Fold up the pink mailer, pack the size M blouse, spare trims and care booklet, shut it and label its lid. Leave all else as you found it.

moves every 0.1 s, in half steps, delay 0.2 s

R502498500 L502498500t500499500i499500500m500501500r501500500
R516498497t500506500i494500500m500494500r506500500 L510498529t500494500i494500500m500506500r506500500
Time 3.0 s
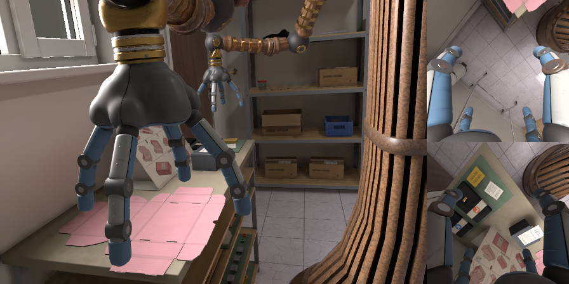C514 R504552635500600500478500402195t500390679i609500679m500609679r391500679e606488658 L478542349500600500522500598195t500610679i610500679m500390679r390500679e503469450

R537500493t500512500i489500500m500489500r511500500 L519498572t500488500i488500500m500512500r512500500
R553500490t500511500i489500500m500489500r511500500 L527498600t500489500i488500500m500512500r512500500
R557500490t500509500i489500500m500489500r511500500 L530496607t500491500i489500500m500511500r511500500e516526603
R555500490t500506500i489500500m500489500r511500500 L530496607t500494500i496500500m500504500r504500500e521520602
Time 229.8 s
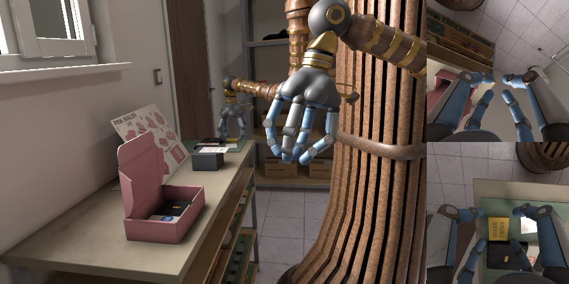C514 R521602672500600500416500445094t500443679i557500679m500556679r443500679e590538594 L539550417470595492583522448036t500528679i528500679m500472678r472500679e657521422

Re506498504
hold
hold
Rt500503500i497500500m500497500r503500500
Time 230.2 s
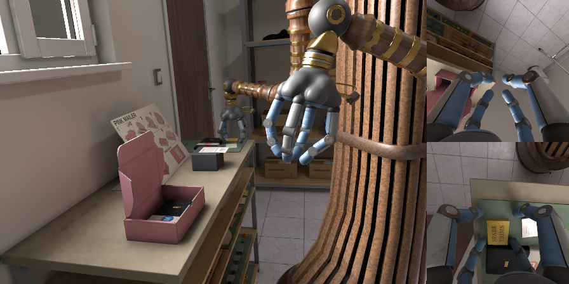C514 R521604671500600500416500445094t500443679i557500679m500556679r443500679e591538595 L539550417470595492583522448036t500528679i528500679m500472678r472500679e657521422

Rt500508500i492500500m500492500r509500500
Rt500512500i488500500m500488500r512500500
Rt500512500i488500500m500488500r512500500
Rt500512500i488500500m500488500r512500500
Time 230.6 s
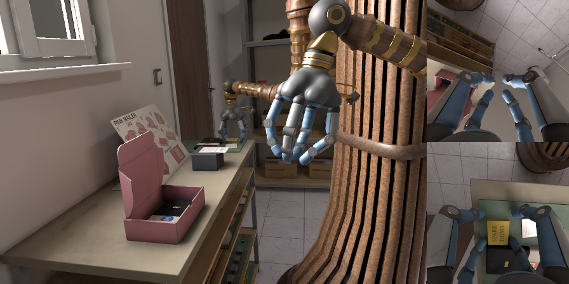C514 R521604672500600500416500445080t500450679i551500679m500550679r449500679e592538595 L539550417470595492583522448036t500528679i528500679m500472678r472500679e657521422

Rt500512500i488500500m500501500r499500500
R502502500t500500499i488500500r498500499
Rt500502498i497500498m499493497r507500497
Rt500502498i497500497m499485496r514501496
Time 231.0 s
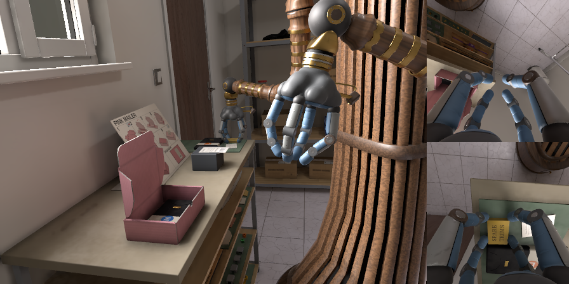C514 R521604672500600500416500445066t500462679i537500679m501547679r452500679e592538595 L539550417470595492583522448036t500528679i528500679m500472678r472500679e657521422

Rt500508498i494500496m499484496r516501496
hold
Rt500506498i492501497
Ri492502497r510505497
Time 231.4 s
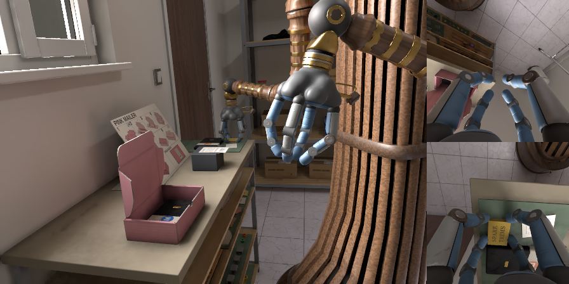C514 R521605671500600500416500445060t500464678i537498677m502544679r458496678e591538595 L539550417470595492583522448036t500528679i528500679m500472678r472500679e657521422

Rt500502499i492503497m498487496r509507497
Rt500501499
Rr509508497
hold
Ri493503497r509508497
R502496500
R502492500r509509497
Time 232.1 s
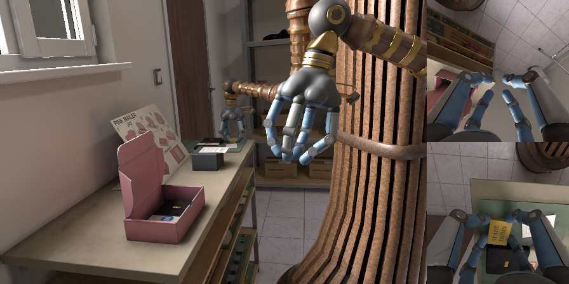C514 R521605672500600500416500445059t500465677i536498677m502544679r459496678e591538595 L539550417470595492583522448036t500528679i528500679m500472678r472500679e657521422

R504486500m498486495
R504482500
R506476498
R506468498t501500500
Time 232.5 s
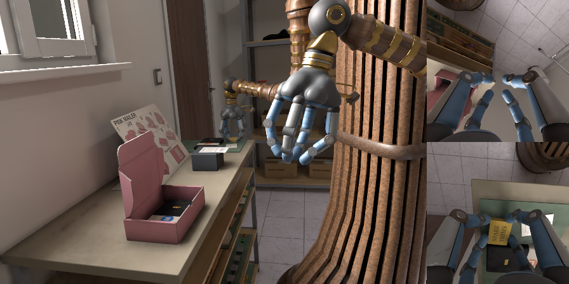C514 R522602672500600500416500445060t500465677i536498677m502544679r459497678e592538595 L539550417470595492583522448036t500528679i528500679m500472678r472500679e657521422

R508456499i493504497r509509497
R508452499
R506468498m497485495
Rr509508497
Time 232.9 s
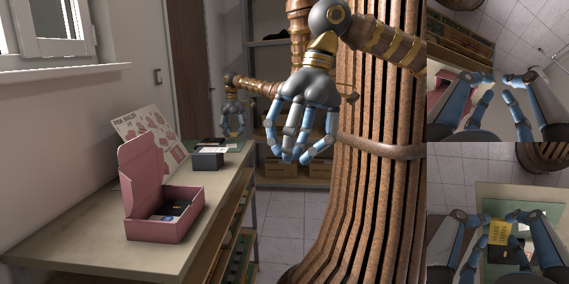C514 R523593671500600500416500445060t500465677i536499677m503545679r459498678e592538595 L539550417470595492583522448036t500528679i528500679m500472678r472500679e657521422

hold
Ri493504498
R502496498t501500501
R500478478503502508500i493505498r509507497
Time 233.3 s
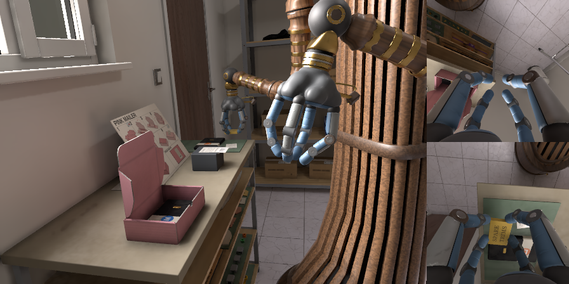C514 R523592671500600500416500445060t500465677i536499677m503545679r459498678e592538595 L539550417470595492583522448036t500528679i528500679m500472678r472500679e657521422

R497462454505506516500t501500500
R501454438505506520500
R496450423502506522500m496484494
R490452413502506522500t501500500
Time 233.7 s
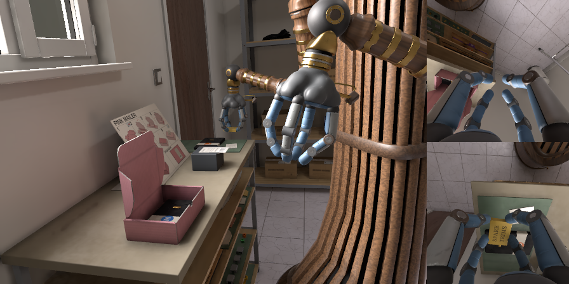C514 R522585663491600504415494448061t500464677i536499677m502545679r459498678e608535597 L539550417470595492583522448036t500528679i528500679m500472678r472500679e657521422

R485462405501506518500t501500500
R481476400499504512500t501500500
R477488398t500503499i494501498m498486496r510502497
R475494398498498502500
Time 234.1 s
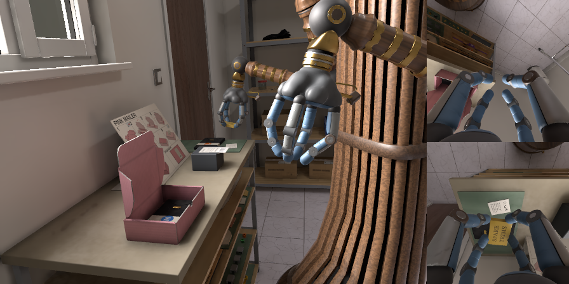C514 R518577643479597508414485451061t500464677i536499677m502545679r458498678e625530595 L539550417470595492583522448036t500528679i528500679m500472678r472500679e657521422

R475496398498498502500
R477496398i494502497r510505497
R475496398500500502500
R475494398r510506497
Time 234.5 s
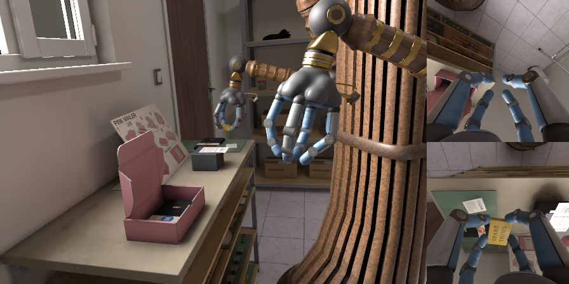C514 R512576620478597507414484451059t500465677i536498677m502544679r459496678e627529594 L539550417470595492583522448036t500528679i528500679m500472678r472500679e657521422

R475496398498500502500
R475496400498498504500
R477496400
R477496400r510507497
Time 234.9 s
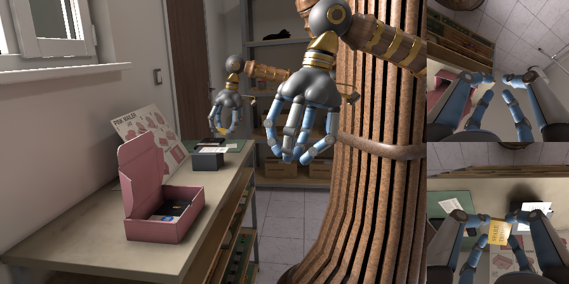C514 R506575598476597508415483451059t500465677i537498677m502544679r459496678e624531594 L539550417470595492583522448036t500528679i528500679m500472678r472500679e657521422

R475496398
R475494398500500502500
R475496400
R475498400
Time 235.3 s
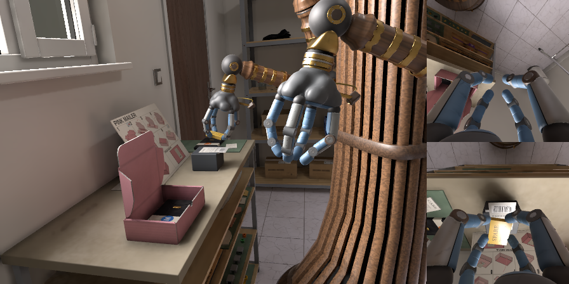C514 R500574575475596508415482451059t500465677i537498677m502544679r459496678e615534593 L539550417470595492583522448036t500528679i528500679m500472678r472500679e657521422

R475500402
R473502402
R471508402496500498500
R469510401r510507496
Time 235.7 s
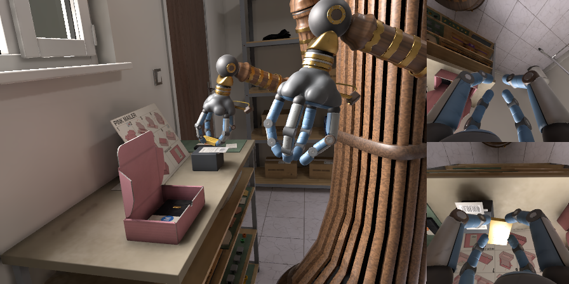C514 R494574553475596509415482451059t500465677i537498677m502544679r459496678e602537588 L539550417470595492583522448036t500528679i528500679m500472678r472500679e657521422

R469508403498498496500t500501499
R471508404498498496500
R469508403i493503498r509507497
R469508403496500498500
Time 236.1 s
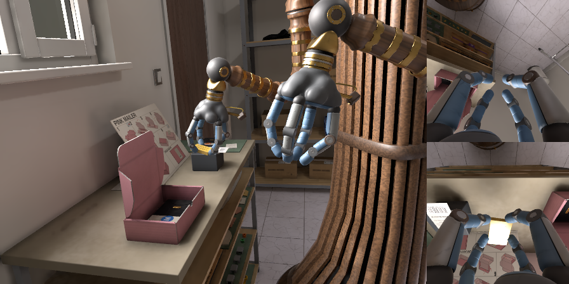C514 R487577531477597508414484451060t500465677i537498677m503544679r459497678e586539581 L539550417470595492583522448036t500528679i528500679m500472678r472500679e657521422

R469508403496500496500
R469508403
R469508403496498498500
R469510403496498498500m497486495
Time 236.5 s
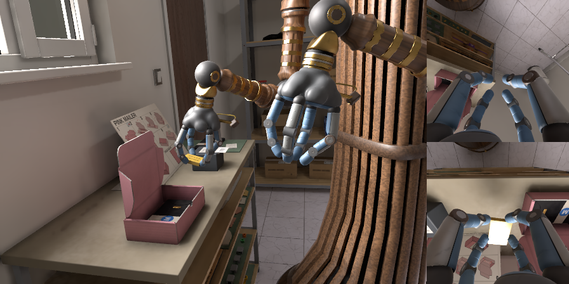C514 R479579509480598508414486452060t500465677i537498677m503544679r459497678e569537571 L539550417470595492583522448036t500528679i528500679m500472678r472500679e657521422

R465508405496500496500t500501500
R465508403496500496500
R463508403496500496500
R465508405494498496500
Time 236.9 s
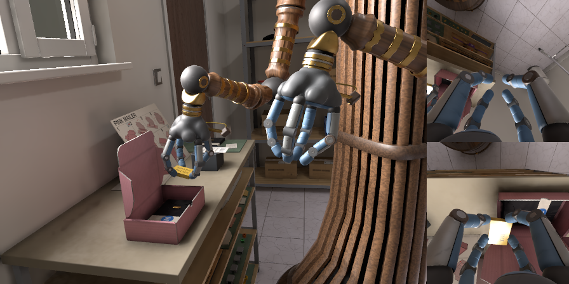C514 R471582488483598507413488452060t500465677i537498677m503544679r459497678e553532559 L539550417470595492583522448036t500528679i528500679m500472678r472500679e657521422

R465508407494498496500i493503497
R464512413496500496500
R467522427494500496500r509508496
R472532448494500494500r509508497
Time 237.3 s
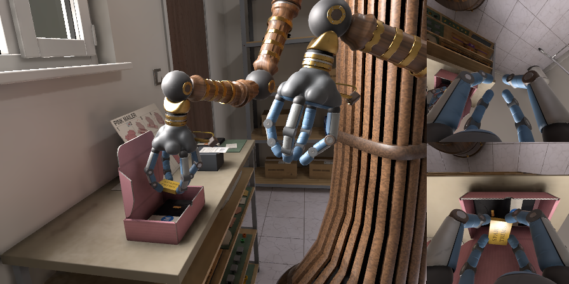C514 R463584467486599506413491452060t500465677i537498677m503544679r459497678e538522544 L539550417470595492583522448036t500528679i528500679m500472678r472500679e657521422

R476542472495498492500
R481544489495498492500
R490542497494500496500
R494534500496500498500
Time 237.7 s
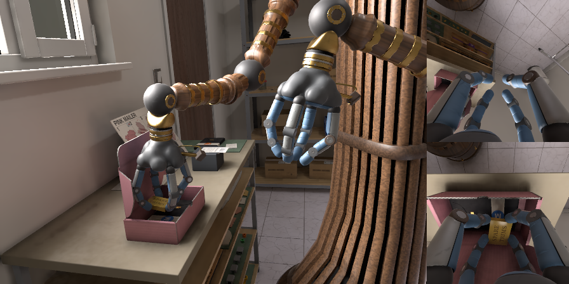C514 R458593458493600504413495451060t500465677i537498677m503544679r459497678e530514535 L539550417470595492583522448036t500528679i528500679m500472678r472500679e657521422

R500530502
R502520502
R502510504
Ri493504498
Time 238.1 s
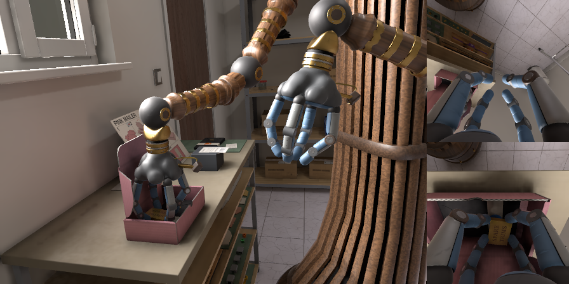C514 R457600458494600503413496452060t500465677i537498677m503544679r459497678e529512534 L539550417470595492583522448036t500528679i528500679m500472678r472500679e657521422

Rt501500500
hold
Rm496485495
hold
hold
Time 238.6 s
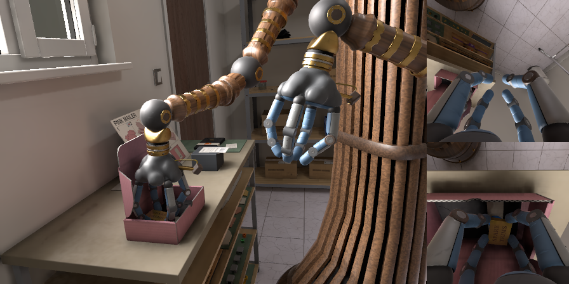C514 R457601458494600503413496452060t500465677i536499677m502544679r459497678e529512534 L539550417470595492583522448036t500528679i528500679m500472678r472500679e657521422

hold
Ri496502498m498490497r506504498
Ri499501500m500498500r502501500
Rt500499500i501500500m500501500r499500500
Rt500498500i501500500m500501500r498501500
Rt500497500i502500500m500501500r498501500
Rt500497500i503500500m500502500r497501500
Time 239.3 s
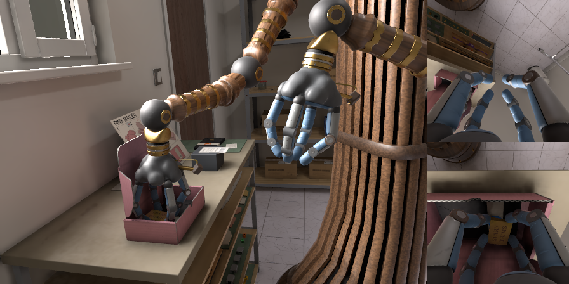C514 R457600458494600503413496452063t500464677i538498677m503547680r457496678e529512534 L539550417470595492583522448036t500528679i528500679m500472678r472500679e657521422

Rt500491501i509501501m499506500r493501500
Rt500489501i510501501m498508499r491502500
Rt500490501i510501501m498505499r494502500
Ri509501501m498500499r498502500
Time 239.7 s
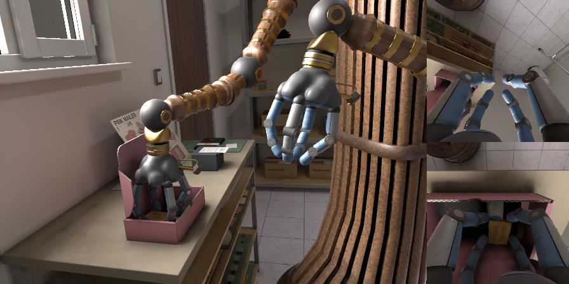C514 R457600458494600502413496452076t500455678i544499678m502551679r451498679e529512534 L539550417470595492583522448036t500528679i528500679m500472678r472500679e657521422

Ri508501501
R502498502i507501501
R504492502m500498500
R506474504500500502500i504501501
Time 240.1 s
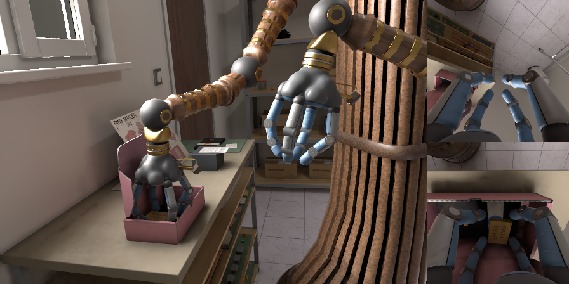C514 R457600458494600502413496452082t500450678i551500678m500552678r449500679e529512534 L539550417470595492583522448036t500528679i528500679m500472678r472500679e657521422

R508454505500500506500i499500500
R515440509501500510500i497500500
R525436516505500512500t500499501
R532438532505500512500
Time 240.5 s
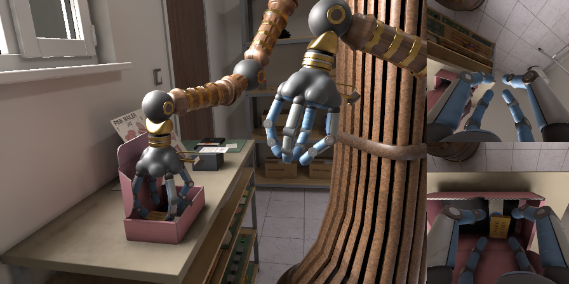C514 R458592459489599502413492451081t500450678i553500679m500551678r449500679e533516537 L539550417470595492583522448036t500528679i528500679m500472678r472500679e657521422

R535446549503500510500
R537458565503500508500
R539468575504502506500
R540472579504502504500
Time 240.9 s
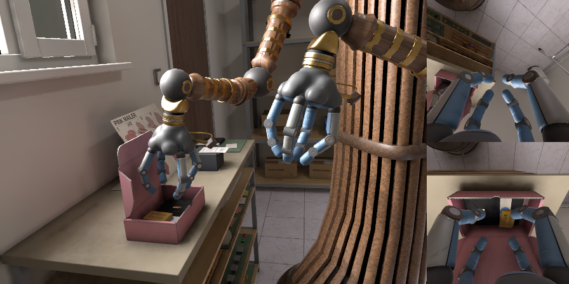C514 R465580468481598504414486451082t500449679i551500679m500551678r449500679e542525547 L539550417470595492583522448036t500528679i528500679m500472678r472500679e657521422

R535474571504500504500
R521484540
R507496515
hold
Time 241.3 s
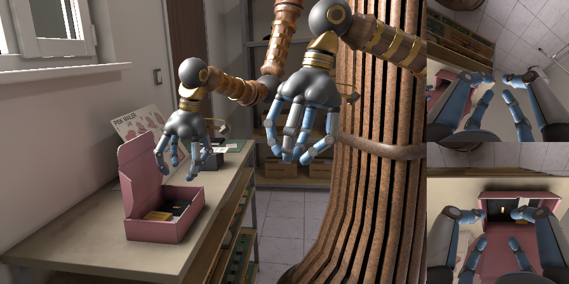C514 R472575481478597505414483451082t500449679i551500679m500550678r449500679e551531556 L539550417470595492583522448036t500528679i528500679m500472678r472500679e657521422

hold
R502498502
hold
hold
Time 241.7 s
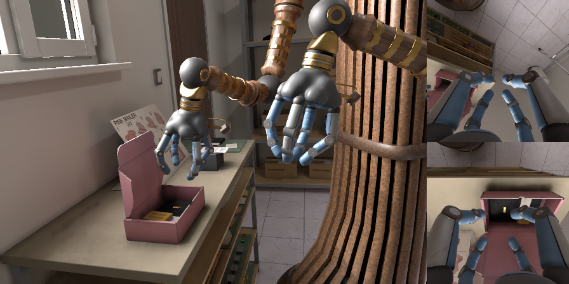C514 R472575481478597506414484451082t500449679i551500679m500550678r449500679e551531556 L539550417470595492583522448036t500528679i528500679m500472678r472500679e657521422

hold
hold
R515496547t500498500i502500500m500502500r498500500
R529494592
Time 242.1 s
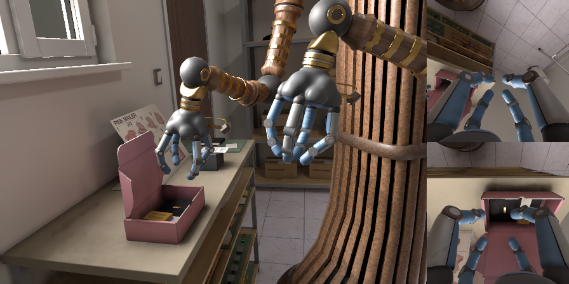C514 R472575481478597506414484451082t500449679i551500679m500550678r449500679e551531556 L539550417470595492583522448036t500528679i528500679m500472678r472500679e657521422

R536496611
R536494611
R534494609502502502500
R532496607
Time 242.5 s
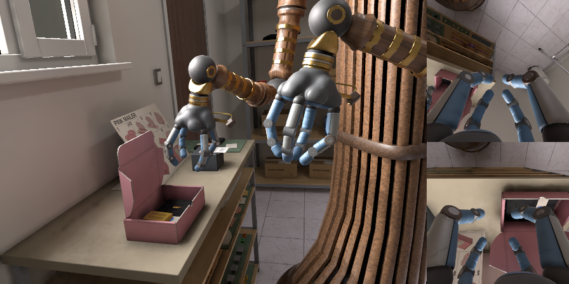C514 R479574502478597505414484451086t500447679i553500679m500552679r447500679e565536568 L539550417470595492583522448036t500528679i528500679m500472678r472500679e657521422

R532496607
R534496607
R534494607502500502500
R534494609
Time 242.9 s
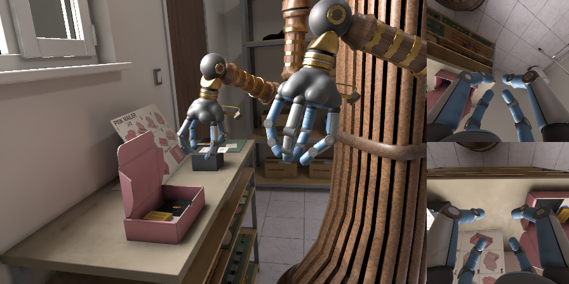C514 R486573524477597506414483451086t500447679i553500679m500552679r447500679e582539578 L539550417470595492583522448036t500528679i528500679m500472678r472500679e657521422

R534494609
R532496607
R530496607502504500500
R530498607502508498500
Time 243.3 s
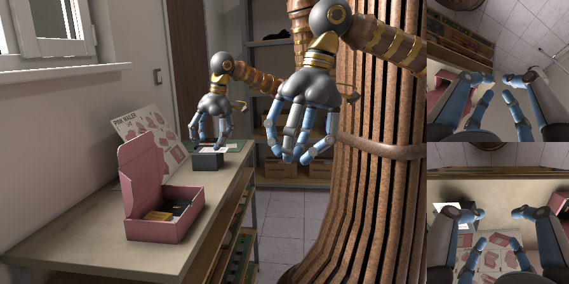C514 R494572547476597506415482451086t500447679i553500679m500552679r447500679e599538586 L539550417470595492583522448036t500528679i528500679m500472678r472500679e657521422

R528500608500514496500
R524504608496520494500
R520504608495524492500
R520504608495526490500
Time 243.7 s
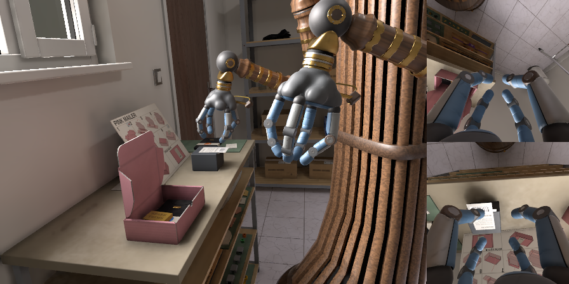C514 R500572571479598507410484460086t500447679i553500679m500552679r447500679e610536589 L539550417470595492583522448036t500528679i528500679m500472678r472500679e657521422

R520506608495526488500
R520506610495526488500
R520504610495528490500
R520506608495528490500
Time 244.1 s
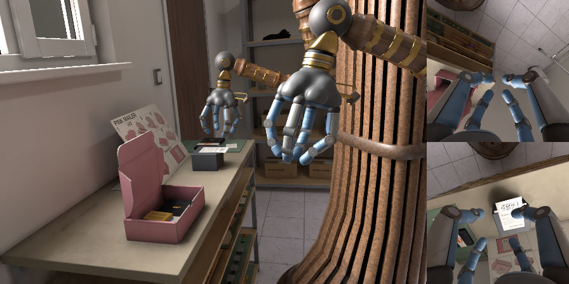C514 R505573594489599505403490479086t500447679i553500679m500552679r447500679e611535587 L539550417470595492583522448036t500528679i528500679m500472678r472500679e657521422

R518506608497526490500
R520508608497524490500
R520516604497520492500
R523526602498516494500
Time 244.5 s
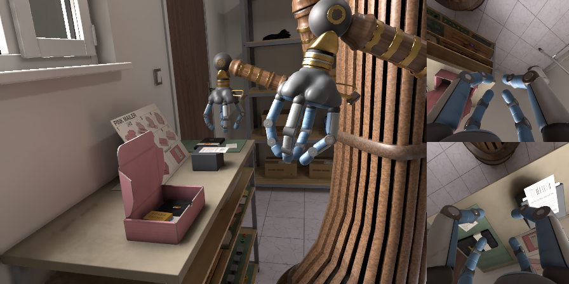C514 R509574617497600501400497499086t500447679i553500679m500552679r447500679e605537586 L539550417470595492583522448036t500528679i528500679m500472678r472500679e657521422

R525538596500510496500
R525548592
R525552592
R526550584502500500500
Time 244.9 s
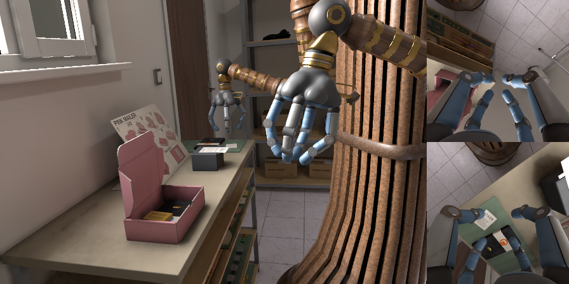C514 R514582638500600499400500507086t500447679i553500679m500552679r447500679e600538586 L539550417470595492583522448036t500528679i528500679m500472678r472500679e657521422

R516532551
hold
hold
hold
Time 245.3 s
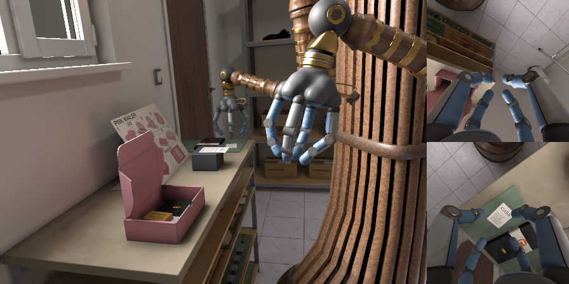C514 R518590650500600499400500507086t500447679i553500679m500552679r447500679e597538586 L539550417470595492583522448036t500528679i528500679m500472678r472500679e657521422

hold
hold
R500502502
R500502500
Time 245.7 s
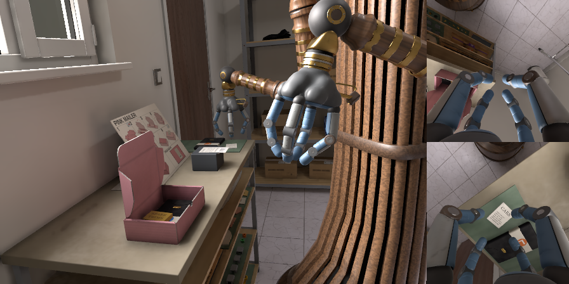C514 R518589650500600500400500507086t500447679i553500679m500552679r447500679e598538586 L539550417470595492583522448036t500528679i528500679m500472678r472500679e657521422

R500500500
hold
hold
hold
R502520496500498500500
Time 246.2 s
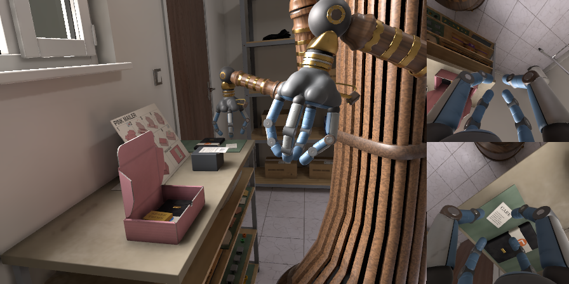C514 R518590650500600500400500507086t500447679i553500679m500552679r447500679e598538586 L539550417470595492583522448036t500528679i528500679m500472678r472500679e657521422

R502542494
R502546494500498500500
R502540496
R502534498
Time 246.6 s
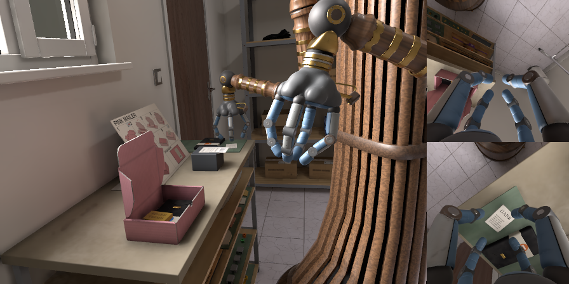C514 R518597649501600500400501506086t500447679i553500679m500552679r447500679e599538586 L539550417470595492583522448036t500528679i528500679m500472678r472500679e657521422

R502528500
R502522500
R502516500
R502510500
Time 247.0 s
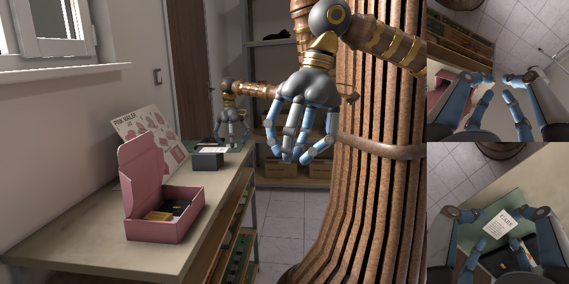C514 R518603648500600500400500505086t500447679i553500679m500552679r447500679e600538586 L539550417470595492583522448036t500528679i528500679m500472678r472500679e657521422

Rm500502501
Rm500503501
Rt500504500i497499500m500500501r502500500
Rt500509500i492499500m500494501r508500500
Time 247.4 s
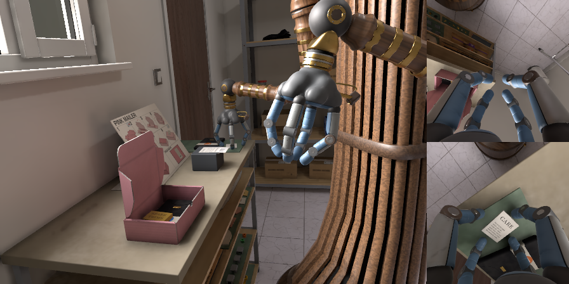C514 R518604648500600500400500505084t500447679i553501679m500550678r447500679e601538586 L539550417470595492583522448036t500528679i528500679m500472678r472500679e657521422

Rt500513500i488500500m500490501r512500500
Rt500499500i488500500m500488500r512500500
Ri488500500m500487500r512500500
Ri499500500m500487500r500501500
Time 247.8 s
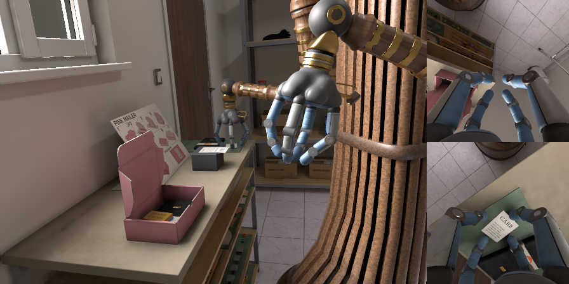C514 R518604648500600500400500505067t500457679i543500679m500543679r457500679e601538586 L539550417470595492583522448036t500528679i528500679m500472678r472500679e657521422

Rt500503499i498500499m500495499r502500499
Rt500508498i494500497m500497497r506500497
Rt500509498i491500497m500495496r509500497
hold
